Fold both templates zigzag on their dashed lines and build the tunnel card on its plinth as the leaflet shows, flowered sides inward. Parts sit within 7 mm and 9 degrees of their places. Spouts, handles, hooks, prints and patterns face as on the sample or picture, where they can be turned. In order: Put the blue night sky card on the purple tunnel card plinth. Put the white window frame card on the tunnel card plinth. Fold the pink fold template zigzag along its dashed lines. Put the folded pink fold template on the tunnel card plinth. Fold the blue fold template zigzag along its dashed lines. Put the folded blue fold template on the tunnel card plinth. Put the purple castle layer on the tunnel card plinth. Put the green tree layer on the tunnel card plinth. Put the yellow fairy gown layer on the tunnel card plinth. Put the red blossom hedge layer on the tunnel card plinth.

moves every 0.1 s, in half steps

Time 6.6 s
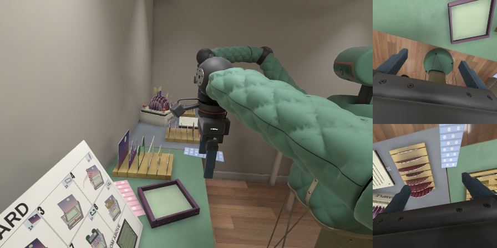C520 R524563526500600500504500400110e624500604 L519569370500600500496500600110e577533260

R502496498 L502498498
R502494498 L502494498
R504486498e488482495 L502486498e494492503
R504474498e488470495 L502474498e494478503
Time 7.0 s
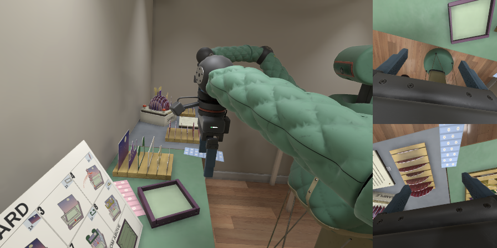C520 R524561526500600500504500400110e624499604 L519567370500600500496500600110e577532260

R504462498e488458495 L502462498e496466504
R502452498e489452493 L504454498e496462504
R502444498e489448491 L502444498e494460503
R502448498e489450493 L502450498e494460503
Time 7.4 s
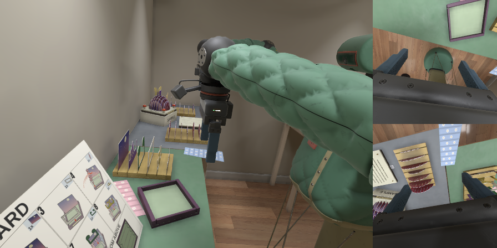C520 R524551526500600500504500400110e625491603 L519557370500600500496500600110e577523260

R502452498e489450493 L502452498e494460503
R502458498e486454495 L502460498e494464503
R502454498e488452495 L502456498e494462503
R502454498e489452493 L502456498e494462503
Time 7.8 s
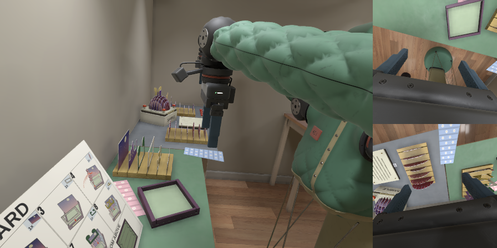C520 R524542526500600500504500400110e625482603 L519548371500600500496500600110e577514261

R502456498e489454493 L502458498e496462504
R504460498e486456495 L504460498e494466503
R504458498e486452495 L504458498e494464501
R502454498e487448493 L502456498e494460503
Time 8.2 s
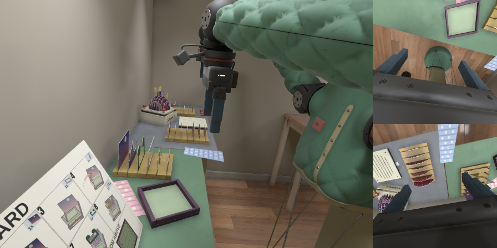C520 R524534526500600500504500400110e625473603 L519540371500600500496500600110e577506261

R502454498e487450493 L502456496e496460504
R504458496e487454493 L502458496e494464503
R504458496e486454495 L502458498e494464503
R502454498e487450493 L502456498e494460503
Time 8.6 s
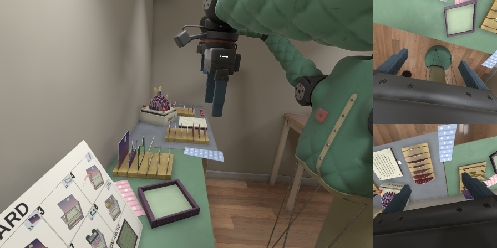C520 R524525526500600500504500400110e625464603 L519531370500600500496500600110e577497260

R502454498e487450493 L502456498e494460503
R502456498e487452493 L502456498e494462503
R504460498e486454495 L504460498e494464503
R504468498e484456494 L504470498e494466501
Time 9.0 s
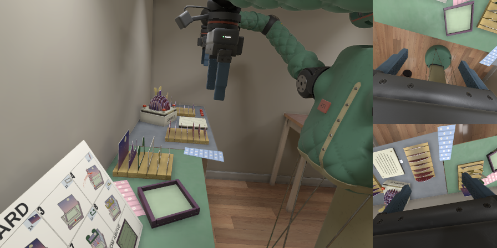C520 R524516526500600500504500400110e625455603 L519522371500600500496500600110e577488260

R504480498e484470494 L502482498e494480501
R502492498
hold
R502496498
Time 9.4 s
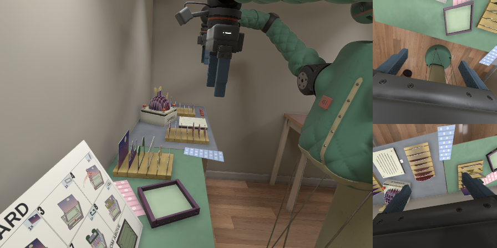C520 R524515526500600500504500400110e624453604 L518522371500600500496500600110e577485260

hold
hold
hold
R504496498
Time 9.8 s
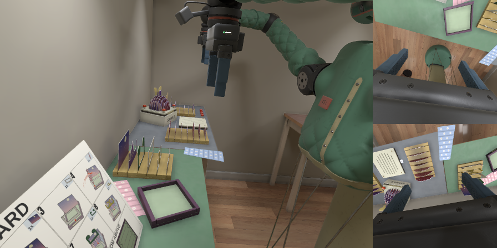C520 R524515526500600500504500400110e624453604 L519521371500600500496500600110e577485260

R504496502500502500500
R504496504500504500500
R503498508498506502500
R505498511498506502500
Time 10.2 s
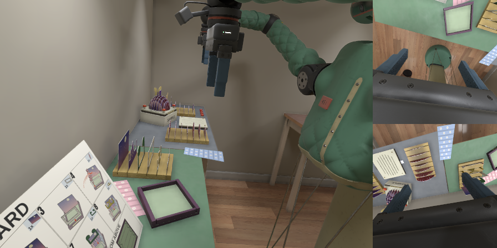C520 R524516528499600499501499400110e625454605 L518521370500600500496500600110e577485260

R507498515498508502500e502500500 L504498498
R506496517498510502500e504498500
R506498519496510502500e504504502
R506500521496512500500
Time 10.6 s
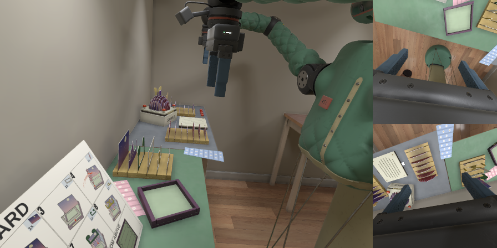C520 R525516532498600496494496400110e629457607 L519521371500600500496500600110e577485260

R506504525496514500500
R506502525496514502500e509514507
R507504527496516502500e511514507
R507504527494516501500e511516509
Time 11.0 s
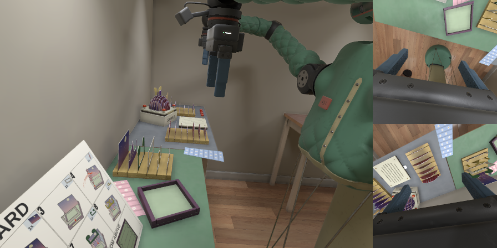C520 R525518538498600493483493402110e633462610 L519521371500600500496500600110e577485260

R507506529494516501500e511520511
R507510529494518499500e511524513
R507512527492520499500e509528513
R507514527492520499500e511530513
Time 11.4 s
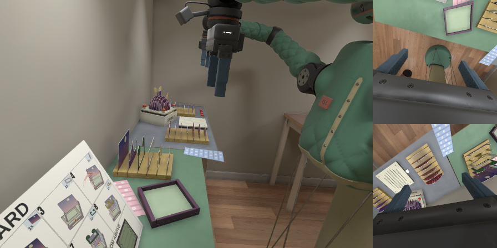C520 R526520544496599487470487406110e638469614 L519521371500600500496500600110e577485260

R507516527490520499500e511534513
R508518523490518499500
R506520521490520499500
R504522519490520499500
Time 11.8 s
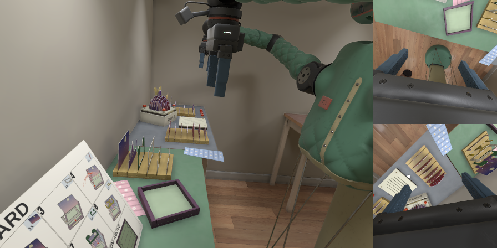C520 R527525549495598481458481411110e642479617 L519521371500600500496500600110e577485260

R502524518490520497500
R503526514490520497500e497546512
R501528510488518497500e493556513
R499530506488518497500e489562513
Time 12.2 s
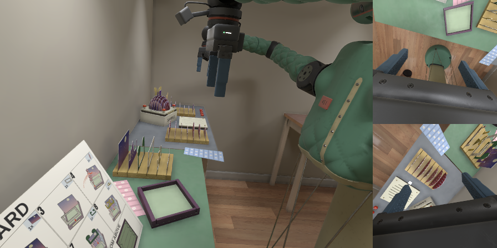C520 R526532553494596473444474421110e644489620 L519521370500600500496500600110e577485260

R498530502488518495500e485566513
R494532495488518495500e479572512
R493532491489516493500e471580511
R489534485489516493500e463582508
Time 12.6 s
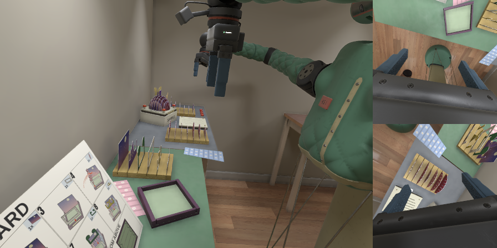C520 R524539552494594465433470432110e643499622 L519521371500600500496500600110e577485260

R488534479489514493500e461590508
R487530475489514493500e455584504
R483528470489512493500e452580501
R481530466491512493500e448578499
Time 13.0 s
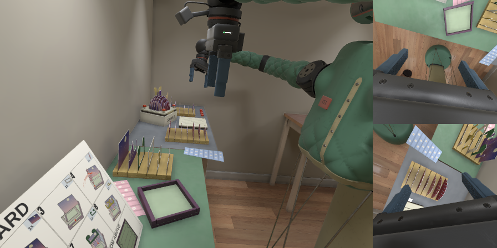C520 R520546547495591458425469441110e637512623 L519521371500600500496500600110e577485260

R480530462491512491500e444576494 Le491504505
R478526458491510491500e439572492
R475526449493510489500e431568489
R474528443495510489500e425562484
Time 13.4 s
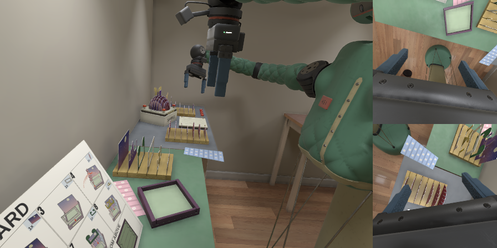C520 R514553538499588453419472449110e627524622 L519521371500600500496500600110e577485260

R473524445495510489500e429548483
R472524439497508490500e426546480
R474520439499508490500e426536478
R474518435499508490500e422536474
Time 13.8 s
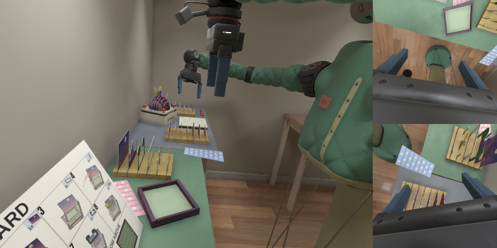C520 R509558527502587451414477454110e614532619 L519521371500600500496500600110e577485260

R474516437501508490500e422532472
R475516433503506490500e419524470
R475516431505508490500e419516468
R475518429507510491500e417514463
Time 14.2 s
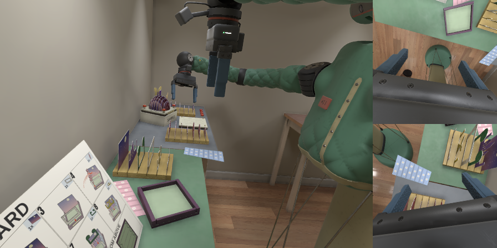C520 R502563511507588453410485460110e599536613 L519521371500600500496500600110e577485260

R471522427509510489500e412510459
R469526427513512489500e408506454
R469526427515514491500e409500451
R471526427517514494500e413498449
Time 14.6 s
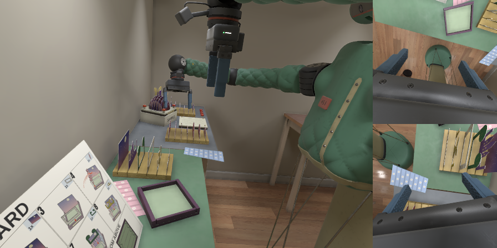C520 R496568498510591460406495466110e582536605 L519522370500600500496500600110e577485260

R475522431517514496500e417494447
R478520435517514496500e421488448
R480516440516512498500e427488448
R482514444518512500500e429482447
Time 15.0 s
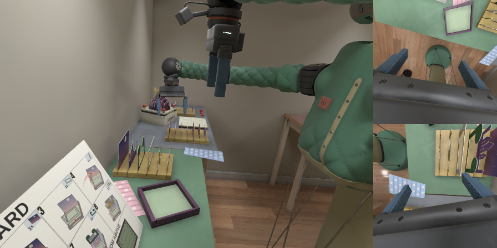C520 R489574483510595472403503476110e567533596 L519521370500600500496500600110e577485260

R483512448518512500500e433478447
R483512452516512500500e439478450
R484508456516512502500e445484450
R486506462516510504500e449482451
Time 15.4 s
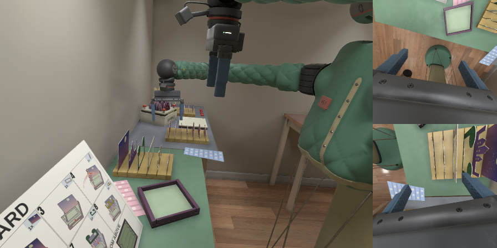C520 R485577473508598483401505486110e555528587 L519521370500600500496500600110e577485260

R488506465514510505500e454478455
R489506469512510505500e458476458
R491504473512508503500e462478460
R490500477512506503500e464480460
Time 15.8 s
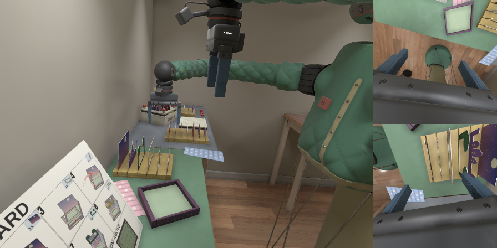C520 R483578467505599491400504492110e548522579 L519522370500600500496500600110e577485260

R492500481510506505500e471486467
R493500485508506505500e473488469
R495500487508506505500e477490472
R497498490506504503500e480494476
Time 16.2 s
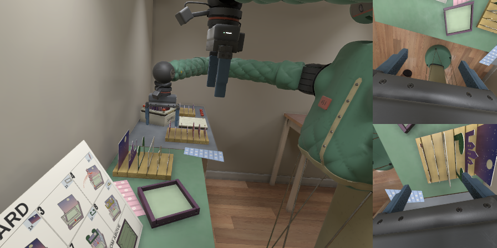C520 R481579463501600498400501497110e544518574 L519521370500600500496500600110e577485260

R499498492504504502500e482498478
R499498494504502502500e486496482 Le491500505
hold
hold
